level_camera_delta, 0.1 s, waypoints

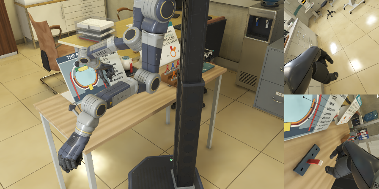R -211 744 1363, 33 93 -16, 40 2 92, 14, tips 15 26 125, 15 67 125, 6 44 74, -10 41 66, -21 39 60. L -263 706 673, 0 100 1, 69 -1 73, 17, tips 15 -24 125, 15 -69 126, 7 -44 74, -10 -40 66, -21 -39 59. Base. Camera 891, -1 52 85, 100 2 0

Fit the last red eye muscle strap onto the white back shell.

R500521500501506498501t500501500i500500501m500500500r500500500l500500500 L500500499500500500499t500501500i500500500m500500500r500500500l500500499 B500501500
